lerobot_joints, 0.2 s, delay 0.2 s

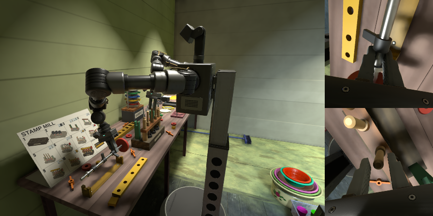R joints 110 5 -103 129 -61 -2 143, 365 0 253, 7 20 -98, 94 -33 0, 28. L joints 95 40 -128 94 -71 21 -130, 423 371 104, -42 -1 -91, 91 1 -42, 13. Torso joints 805. Base. Camera -98 996 591, 34 -89 -29, -93 -36 1
{"right_j1.pos": 109.8, "right_j2.pos": 4.7, "right_j3.pos": -103.1, "right_j4.pos": 129.2, "right_j5.pos": -61.4, "right_j6.pos": -1.7, "right_j7.pos": 143.3, "right_grip.pos": 26, "left_j1.pos": 95.3, "left_j2.pos": 40.0, "left_j3.pos": -127.8, "left_j4.pos": 93.9, "left_j5.pos": -70.9, "left_j6.pos": 21.5, "left_j7.pos": -129.5, "left_grip.pos": 12, "t1.pos": 804.9, "forward.pos": 0.0, "left.pos": 0.0, "turn_left.pos": 0.0}

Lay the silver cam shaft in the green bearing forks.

{"right_j1.pos": 116.0, "right_j2.pos": 12.7, "right_j3.pos": -99.8, "right_j4.pos": 130.9, "right_j5.pos": -61.9, "right_j6.pos": 7.7, "right_j7.pos": 136.5, "right_grip.pos": 49, "left_j1.pos": 104.9, "left_j2.pos": 39.2, "left_j3.pos": -122.3, "left_j4.pos": 105.3, "left_j5.pos": -75.0, "left_j6.pos": 26.1, "left_j7.pos": -118.3, "left_grip.pos": 0, "t1.pos": 805.4, "forward.pos": 0.0, "left.pos": 0.0, "turn_left.pos": 0.0}
